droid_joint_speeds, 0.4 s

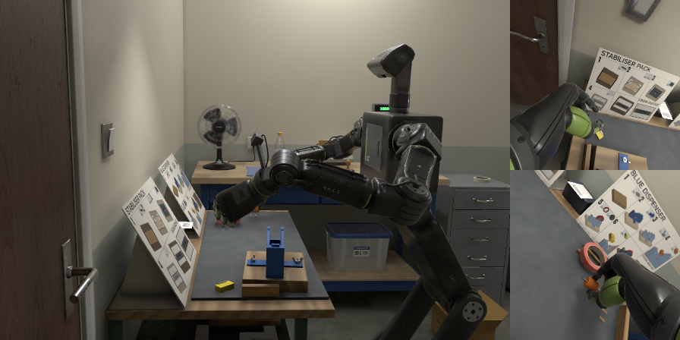R joints 6 72 -21 112 46 -46 25, 455 -383 77, 9 -8 -99, 98 19 7, 7, tips 15 32 124, 15 63 125, 7 45 63, -10 42 57, -22 41 51. L joints 48 59 -28 76 92 -64 40, 588 369 254, 11 -78 -61, -93 -30 23, 8, tips 15 -30 124, 15 -63 125, 7 -44 74, -10 -40 66, -21 -39 59. Torso joints 472. Base. Camera 613 1512 556, -8 -98 -17, -100 8 2

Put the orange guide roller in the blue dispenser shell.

[0.30, -0.32, -0.18, 0.36, -0.12, -0.27, -0.16, 1.00, 0.000, 0.000, 0.000, 0.000, 0.000, 0.000, 0.000, 0.000, 0.000, -0.002, 0.002, -0.002, 0.000, 0.000, 0.000, 0.00, 0.00, 0.00, 0.00, 0.00, 0.00, 0.00, 0.92, 0.000, 0.000, 0.000, 0.000, 0.000, 0.000, 0.000, 0.000, 0.000, 0.000, 0.000, 0.000, 0.000, 0.000, 0.000, 0.000, 0.000, 0.000, 0.000]
